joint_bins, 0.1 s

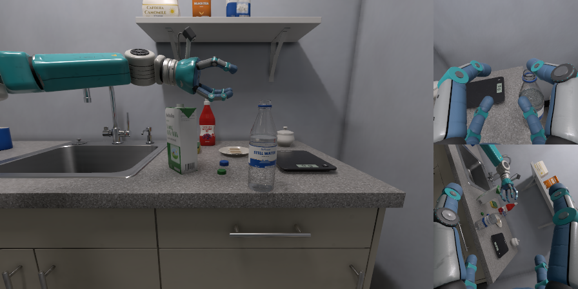R joints 37 28 -1 138 88 -67 73, 332 -70 321, 15 99 -7, 96 -13 26, 126, tips 0 -73 123, 72 0 123, 0 72 123, -72 0 123. L joints 12 84 -4 101 -32 35 -119, 513 392 256, 69 -71 -15, -54 -64 54, 63, tips 0 43 124, 33 0 124, 0 -33 124, -33 0 124. Torso joints 472. Camera 142 66 209, 69 69 -22, 71 -71 0

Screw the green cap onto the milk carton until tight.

127 128 128 128 128 128 127 255 128 128 128 128 128 128 128 128 128 128 128 128 155 123 104 115 100 136 168 98 128 125 128 126 128 128 128 130 128 130 128 128 129
